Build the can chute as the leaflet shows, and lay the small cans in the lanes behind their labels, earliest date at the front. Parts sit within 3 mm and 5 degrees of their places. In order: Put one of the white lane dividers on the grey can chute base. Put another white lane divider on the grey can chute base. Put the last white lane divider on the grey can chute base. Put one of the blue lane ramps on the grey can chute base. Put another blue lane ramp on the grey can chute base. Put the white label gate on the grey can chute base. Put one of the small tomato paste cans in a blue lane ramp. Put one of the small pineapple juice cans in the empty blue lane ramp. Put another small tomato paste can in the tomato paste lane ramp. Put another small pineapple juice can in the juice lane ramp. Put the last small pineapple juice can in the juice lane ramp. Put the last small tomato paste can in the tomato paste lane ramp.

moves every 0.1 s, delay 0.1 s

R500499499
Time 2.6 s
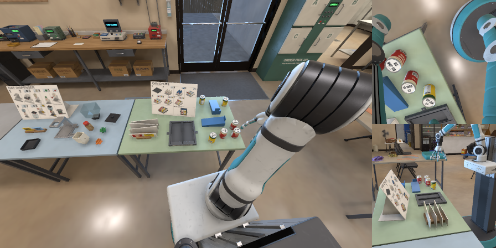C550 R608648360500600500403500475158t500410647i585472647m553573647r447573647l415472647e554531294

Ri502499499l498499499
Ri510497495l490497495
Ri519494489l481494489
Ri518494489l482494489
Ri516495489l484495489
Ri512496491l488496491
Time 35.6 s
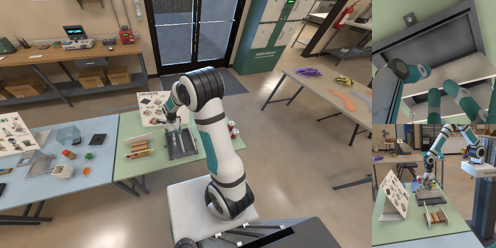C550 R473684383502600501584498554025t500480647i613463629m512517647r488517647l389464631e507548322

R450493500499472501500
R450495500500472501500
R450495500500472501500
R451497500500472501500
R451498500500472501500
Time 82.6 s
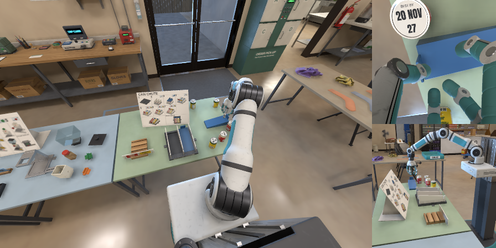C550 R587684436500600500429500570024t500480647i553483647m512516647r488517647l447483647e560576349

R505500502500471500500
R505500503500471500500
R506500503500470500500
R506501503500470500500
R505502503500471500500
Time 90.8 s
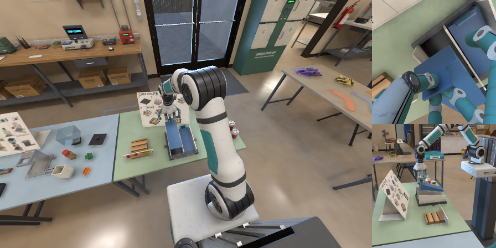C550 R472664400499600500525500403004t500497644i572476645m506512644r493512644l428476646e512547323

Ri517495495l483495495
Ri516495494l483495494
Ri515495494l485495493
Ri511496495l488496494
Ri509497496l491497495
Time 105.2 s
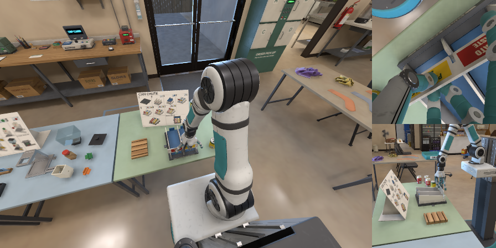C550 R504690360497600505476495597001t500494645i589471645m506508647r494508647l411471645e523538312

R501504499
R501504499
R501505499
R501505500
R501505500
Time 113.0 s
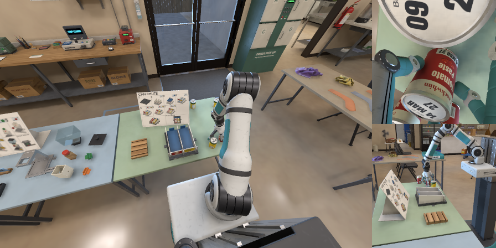C550 R573704390534594494520499598052t500466647i608465634m520528647r480527647l387463629e546559340

R500498499t500509496i501500499m495493497r504495497l505502504
R500491499t500510496i497501503m494492496r505493497l506502505
R499482500500499501500i494502505l506502505
R495474502498497505500i494502505l506502505
R491471504497494510500i494502505m495492497l506502505
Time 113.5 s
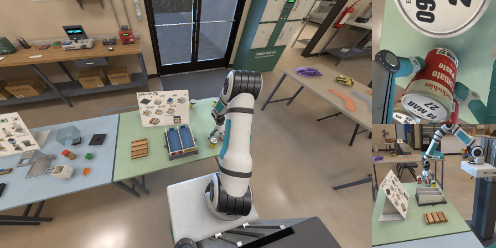C550 R572698391531595493518501598050t500468646i605466636m520528647r481527646l394466635e546555337

R486473507496491516500i494501504l506502504
R482478509495488520500i496501502l506502504
R480483511496487523500l506502504
R479488511497486525500l507502504
R479493510499486525500l507502504
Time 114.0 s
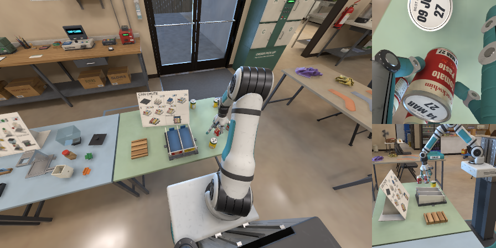C550 R562688396497599489494510599050t500468646i595469643m520528647r481527646l403468641e549552333

R479499511500486525500l507502504
R481506510501487523500
R483513509501489521500
R487523506501492516500
R492530503502495511500
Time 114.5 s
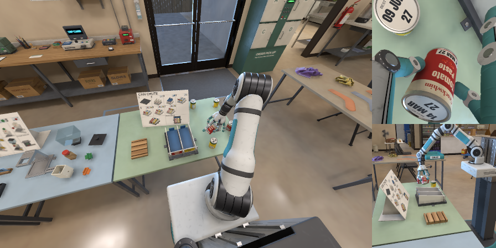C550 R551691400465593486472504596050t500468646i595469643m520528647r480527646l410470645e554559339

R496529501501498506500
R499522500501499502500
R504515500502500497500
R510510502503500493500
R511508502504500488500
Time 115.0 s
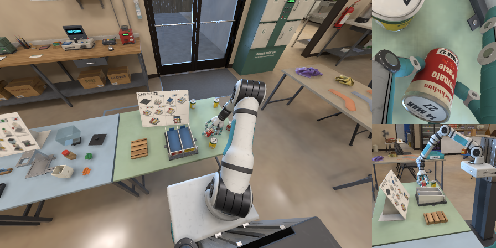C550 R551704402461591487468500595050t500468646i595469643m520527647r481527646l410470645e558569345

R509510502505500485500
R507510501506500482500
R505509500506500481500
R503504500505500487500m498488497r502493498l501501500
hold
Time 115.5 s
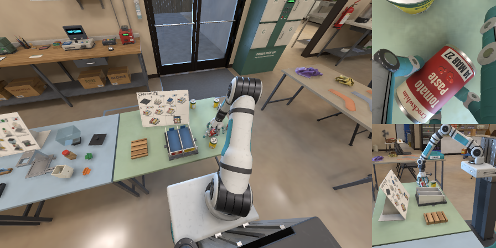C550 R556709403487599496468500595052t500466647i595469643m518530647r483528646l410470645e552566345

hold
R500500499500500499500m500488497r500493498
hold
hold
R497500498502500494500t500509497i504499497m498492498r500494498
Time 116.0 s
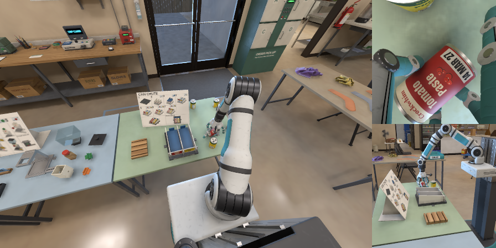C550 R556709403490599497468500595052t500466647i595469643m519529647r483528646l412471645e551565344

R495502497503500489500t500503499i502499499m500496499r500498499
R495501498503500492500t500499500i501500500m500501500r500501500
hold
R500499499m501501500r499501500
Rt500500499m501501500
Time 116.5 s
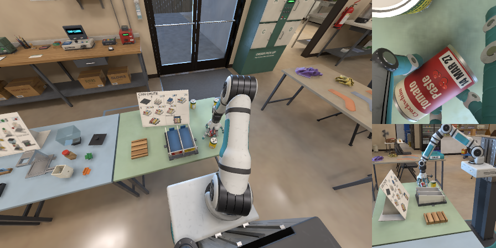C550 R555710403500600500468500595056t500463647i595469643m519531647r482530647l411471645e547564344

Rt500498499i503499498m503502500r497502500l496499498
Rt500496499i507497495m505504500r495504500l490497495
Rt500496500i509497493m504503500r494503500l487496492
Rt500502500i515495488m500497500r499497500l479493486
Rt500507500m496492500r504493500
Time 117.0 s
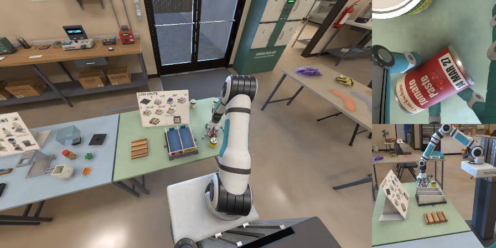C550 R555710403500600500468500595065t500460647i604466636m523533647r477533647l398467637e547564344

R501500499t500511500m494490500r507491500
Rt500501499m499499499r501499499
Rt500505497i499500500m499497498r501497498l501500500
Rt500509496i496501504m498494497r501494497l504501503
Rt500510496i494502505m497493497r502493497l506502505
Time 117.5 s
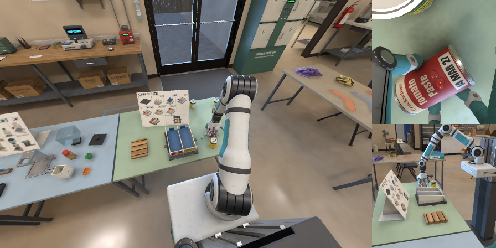C550 R555710403500600500468500595056t500463646i610464631m520530646r480529646l392465634e547564344

Rt500511497i494502505m497492498r503492498l505502504
R500497499i494502505l503501503
R500489499i494502505r502493498l502500501
R498479499i494502504l501500500
R490468495i494502504l502501501
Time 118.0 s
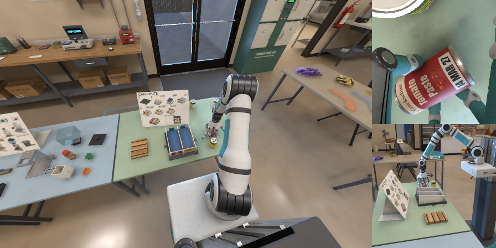C550 R555706403500600500468500595055t500464647i602467639m520529647r480529646l400467640e547561342

R480462490500501500500m498492497r502492497l505502503
R466461484i495502503l506502504
R454465478500501500500
R446471474500502500500
R443476473i497501502r501493498
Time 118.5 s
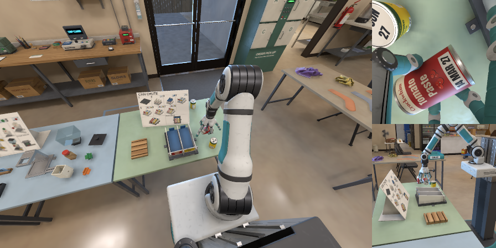C550 R538689395500600501470499595055t500463647i595469643m520529646r480528646l406469643e539549331

R442481473499501500500
R442485472499502501500
R441488472499502501500
R441491472
R441495472500502501500i500500499m499492498r500492498l499500499
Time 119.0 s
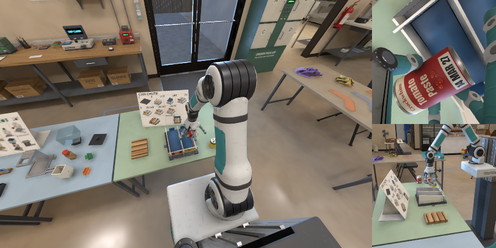C550 R504680380501600500473500596055t500463647i593470644m520529646r480528646l406470644e524540317

R443499473500502501500
R452505477
R463510482499501501500t500511496i497501501l502500501
R479514489
R492515496
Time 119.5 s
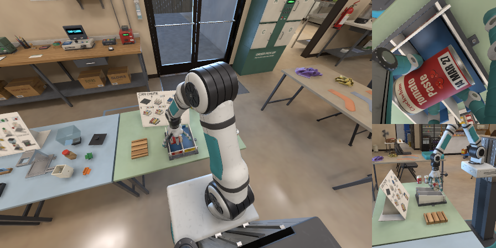C550 R481684369501600500476500597055t500463647i590471644m520529646r480528646l407470644e514541315

R499510499
hold
R501499499
Rm500492498r500492498l501501500
hold
hold
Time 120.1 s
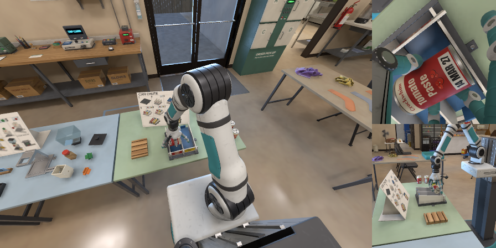C550 R481687369500600500476500597055t500463647i589471645m520529646r480528646l409471645e512543316

Rl502501501
R502499500
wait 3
R501501500500499500500
R501504500500498500500m501492498r499492498
R501507500
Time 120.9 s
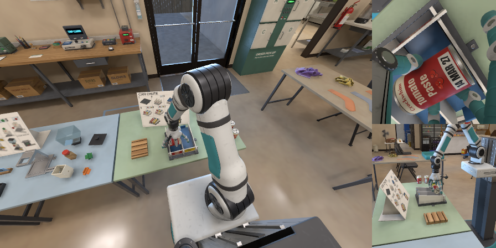C550 R481688369500600500475500597055t500463647i589471645m520529646r480528646l411471645e512544317

R501509500
R501512499
R501515499
R501516500
R501515500
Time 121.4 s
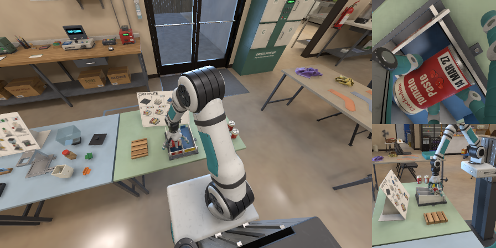C550 R481694369500600500474500597055t500463647i589471645m520528646r479528646l411471645e510546321

R501513499
R501511499
R501508499
R501505499
hold
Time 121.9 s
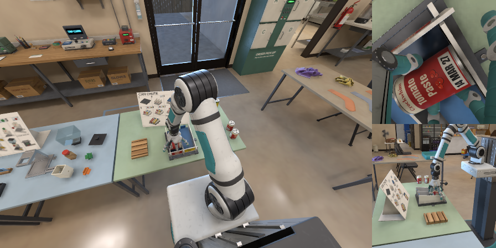C550 R481702369500600500474500597055t500463647i589471645m520528646r479528646l411471645e507551325

hold
Rt500512495m502492498r498492498
hold
R502499500t500509497m500495499r500495499
R502500500t500503500m500498500r500498500
R501500499t500500501m500501500r500501500
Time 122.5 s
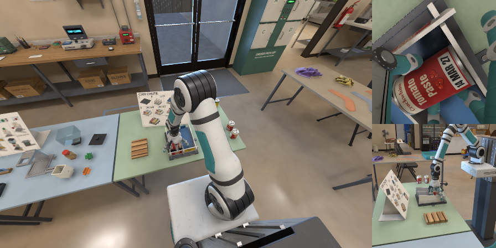C550 R481702370500600500474500597055t500463647i589471645m520529646r479528646l411471645e507551326

Rt500499500
Rm501501500r499501500
Rt500499499m502501500
Rt500498500m503502500r498502500
Rt500498500m502502500
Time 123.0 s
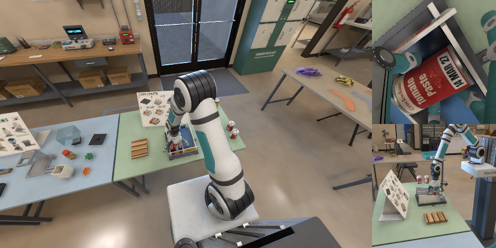C550 R481703369500600500474500597060t500460647i589471645m522531647r478530646l411471645e507551326

R501498500
R501492499t500498500
R501483499
R501473499t500500499
R501465500t500501500
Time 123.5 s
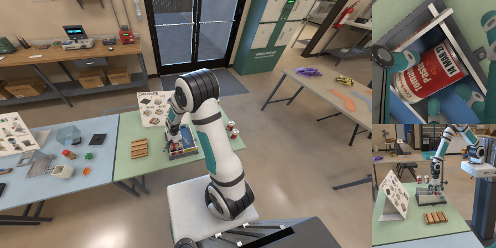C550 R481698369500600500474500597064t500458647i589471645m523532647r477531646l411471645e508549324

R501463500i509497495r499501500l491497495
R501465500t500501500i516495491l485495491
R501473499i516495490m501501500r499501500l482494488
R501481499i512496492l486495490
R501490499i509497493l490497493
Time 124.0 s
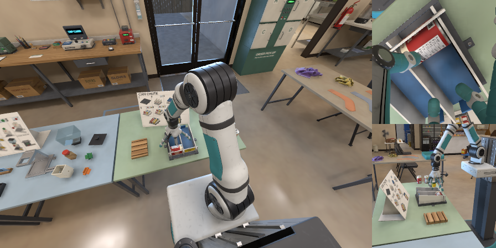C550 R481681370500600500474500597064t500459647i604466636m523532647r476532646l396466636e514541314

Ri506498494l494498495
Rl497499497
Ri502499498l498499498
Ri502499498 B500499500
B504494500
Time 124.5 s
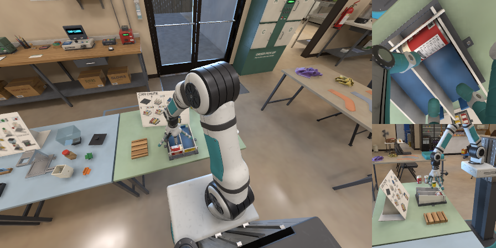C550 R481680369500600500474500597065t500459647i610464632m524533647r476532646l389464631e515540312

Ri503499497 B512484500
R503500501500500500500 B520472500
B527461500
B532454499
R501499501 B535451499
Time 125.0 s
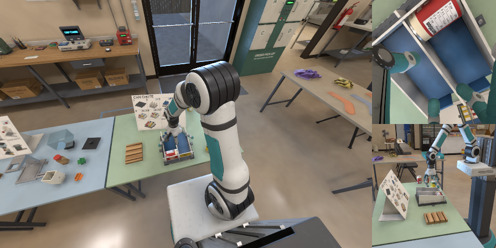C550 R482680370500600500474500597065t500459647i611464631m524533647r476532646l387463629e515540313

B535451500
B533454500
B529460500
B523468499
B515479499
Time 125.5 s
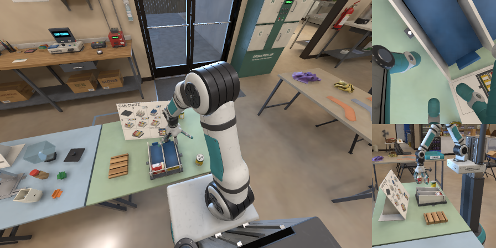C550 R481680369500600500474500597065t500459647i611464631m524533647r476532646l387463629e513540310

B506490500
hold
hold
hold
hold
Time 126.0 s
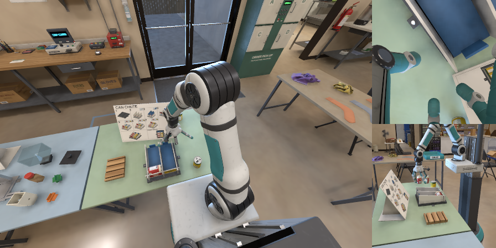C550 R481680370500600500474500597065t500459647i611464631m524533647r476532646l387463629e515540313

hold
hold
hold
R502493502500498500500
R504487506501496500500
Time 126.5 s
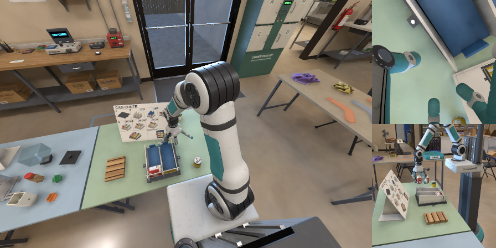C550 R481679370500600500473500596065t500459647i611464631m524533647r476532646l387463629e515539312

R508489516503491501500
R513496527504485501500
R519503539505478500500
R523506547506474499500
R525506552507473499500
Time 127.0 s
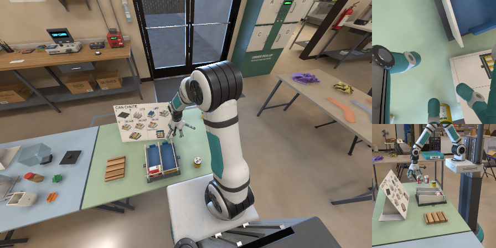C550 R488678387499600507444493583065t500459647i611464631m524533647r476532646l387463629e518542318

R524505554507472499500
R521503554508472498500
R518502554509472497500
R514501554509472496500
R508500553508472495500
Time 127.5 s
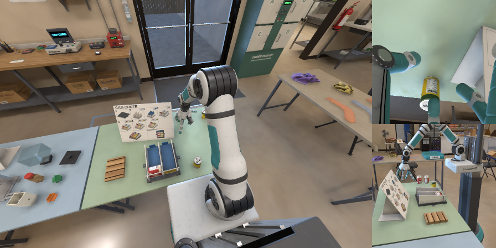C550 R498680416496598519410488542065t500459647i611464631m524533647r476532646l387463629e521551331

R500500552508472495500
R493500550509473495500
R483502545509474494500
R476504539508475494500
R472508529507481495500
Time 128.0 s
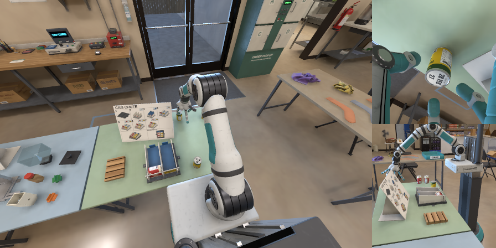C550 R493681442494595530400496493065t500459647i611464631m524533647r476532646l387463629e519564342

R475511518505487497500
R484514508503493498500
R494514502
R499509500
R500502499501500501500
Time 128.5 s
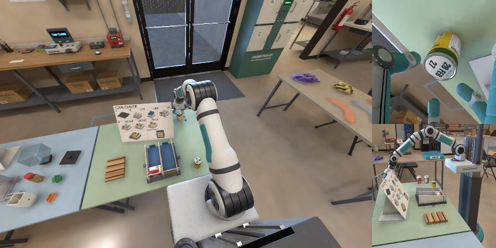C550 R486688447494594533402500481065t500459647i611464631m524533647r476532646l387463629e515571346

R501499499
hold
R501500499
R501504499
R501509499
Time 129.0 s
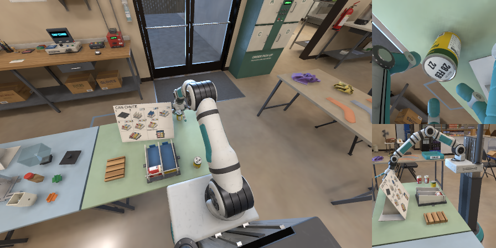C550 R485689447493594534402500480065t500459647i611464631m524533647r476532646l387463629e515571346

R501515500
R501520500
R501524499
R501523499
R501519499
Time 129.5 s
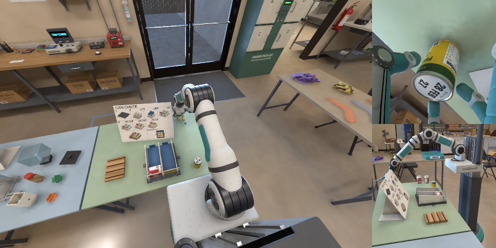C550 R485700447493594533402500481065t500459647i611464631m524533647r476532646l387463629e514578349

R501514499
R501507499
hold
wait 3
Rt500503500m498497500r502498500
R501500499t500507500m496494500r504495500
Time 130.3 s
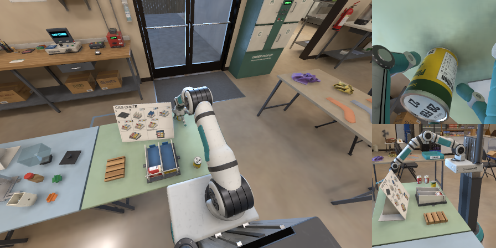C550 R485704447493594534402500480064t500460647i611464631m524533647r477532646l387463629e513581350

Rt500510500m494492500r506492500
Rt500501500m499499500r501499500
Rt500504499i500500499m498497499r502497499l502501502
Rt500507497i497501503m497495498r503496498l505502504
Rt500509496i494502505m496494497r504494497l507502506
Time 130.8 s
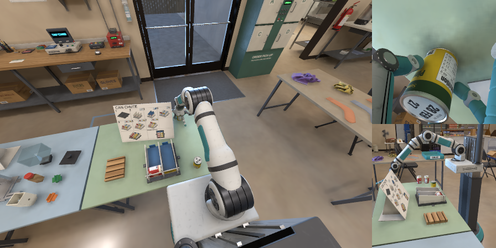C550 R485705447493594534402500480052t500466646i609464633m520527646r480527646l389464631e513581351

R501497500t500509497i494502505m495493498r505493498l506502505
R501489500i494502505m495493497l506502505
R503480499i494502504l506502505
R511475494498503502500l506502504
R521476488495507504500l506502504
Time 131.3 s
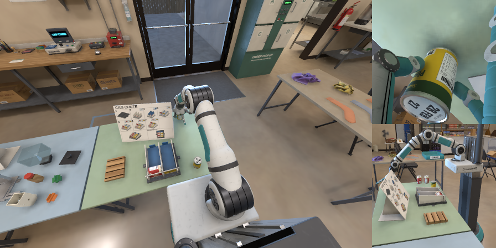C550 R487698446493594533402499482050t500467646i598468641m520527646r481527647l398467638e515576349

R533480478490512507500
R540484468485517510500r504494497l506502503
R539488461483521511500
R532491457481523510500m495494498l505502503
R522495455480523509500l505502503
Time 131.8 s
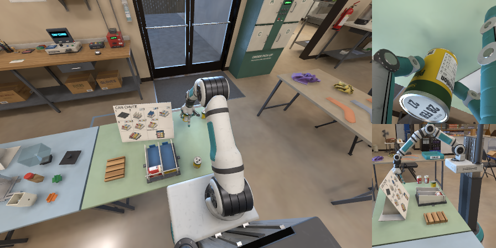C550 R503692431485598515402483512050t500467646i595469643m520527646r481526646l406469643e524566345

R513498454479523508500
R503501451478523506500
R494503450478522505500
R484507449478521503500
R477511451479520502500
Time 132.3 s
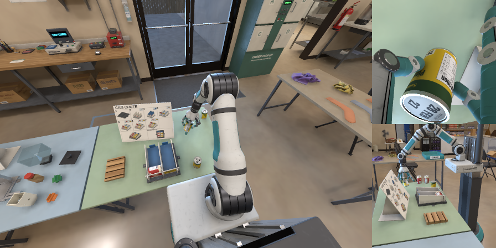C550 R504693403472595484421488561050t500467646i595469643m519527647r480526646l410471645e529561342

R475515460483516501500
R478517471487511501500
R487519483493506501500
R496519494498502500500
R504515502502500497500
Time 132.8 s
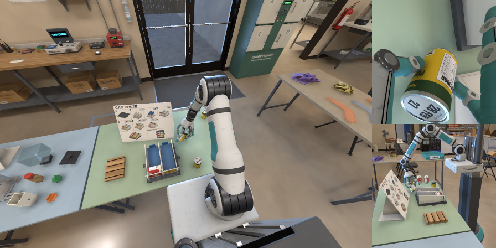C550 R495702390468590472434500575050t500467646i595469643m519527647r480526646l410471645e526565345

R508510506505500494500
R510509506508500491500
R509510505510500488500
R507509504512500486500
R504508503513500486500m498490497r503494498
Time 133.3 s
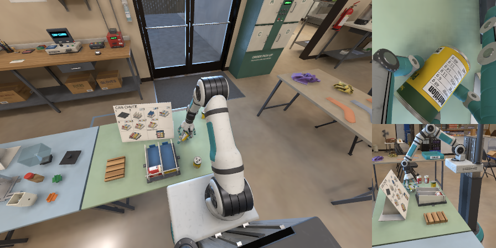C550 R499708393484598485434501575052t500465647i595469643m518530647r482527646l410471645e522564343

R502504502509500490500
R501500500504500496500m500489497r500493498
hold
hold
R499501497504500495500t500508497i504499497m499493498r500495498
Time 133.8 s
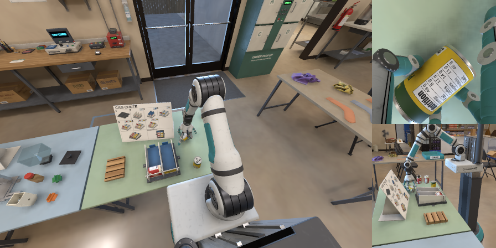C550 R500709394492599493434500575052t500465647i595469643m518529646r483527646l410471645e520563342

R497502496508500492500t500503499i501500499m500497499r500498499
R497501496506500494500t500499500i501500500m500501500r500501500
R499499498m501501500
Rm501501500r499501500
Rt500500499m501501500
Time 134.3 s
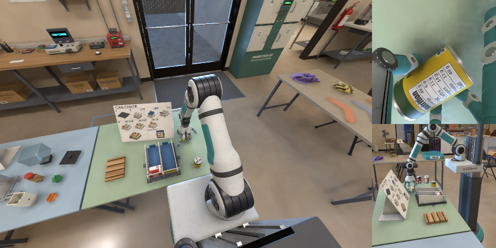C550 R499710393500600500434500575056t500462647i595469643m519530646r482529646l410471645e516562340

Rt500498499i504499498m503502500r497502500l496499498
Rt500496499i508497495m505504500r495504500l490497494
Ri512496491m504503500r494504500l484495490
Rt500502500i515495488m500497500r499498500l480493486
R501500499t500507500m497493500r504493500
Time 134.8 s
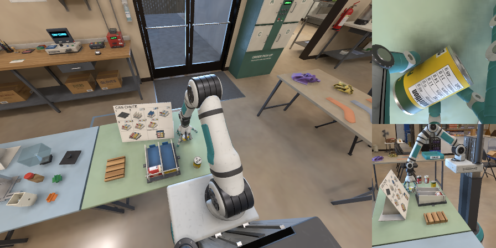C550 R499709393500600500434500575065t500459646i606465635m523533646r477533646l395466636e516562340

Rt500511500m494491500r506490500
Rt500501500m500499500r500499500
Rt500504498i499500501m499498499r500499499l501500501
Rt500508496i495502504m498495497r502496497l505502505
R501500500t500510496i494502505m497493497r503494497l506502505
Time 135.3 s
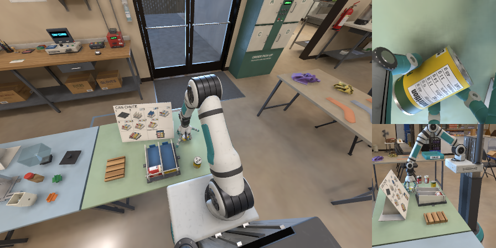C550 R499710393500600500434500575056t500463646i611464631m520529647r480529646l389464631e516562340

Rt500511496i494502505m496492497r504492497l506502505
R501497500i494502505l506502505
R501490499t500510497i494502505l506502505
R501479499i494502504m497492498l506502504
R499466496i494502504r503493498l505502504
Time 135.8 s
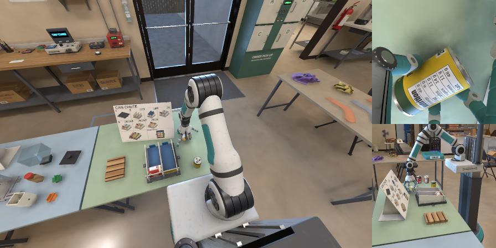C550 R499706393500600500434500575055t500463646i602467638m520529646r480528646l398467639e517559338

R496455491500502500500i494502504l503501502
R490449481500505500500i493502504l504501502
R484450471500508500500l501500500
R478458461500510500500
R473467454499512500500i497501502m497492497
